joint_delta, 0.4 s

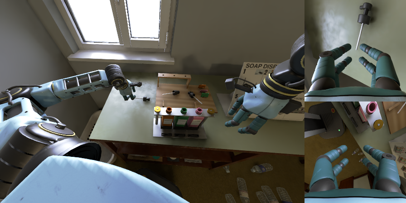R joints 104 45 -80 115 -72 104 -97, 388 -135 240, 0 -1 -100, 99 -17 0, 36, tips 19 -26 131, 19 26 131, -19 26 131, -19 -26 131. L joints 21 78 -27 125 -122 76 -109, 463 347 72, 42 8 -91, -79 -47 -40, 19, tips 19 18 131, 19 -17 130, -19 -16 131, -19 17 131. Torso joints 597. Base. Camera 122 35 532, 57 28 -77, 44 -90 0

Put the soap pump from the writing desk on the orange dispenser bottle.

R500500500500500500500501i500500500m500499499r500500500 L550404434515377593438500t500499501i500499501m500499501r500500501 B500500500
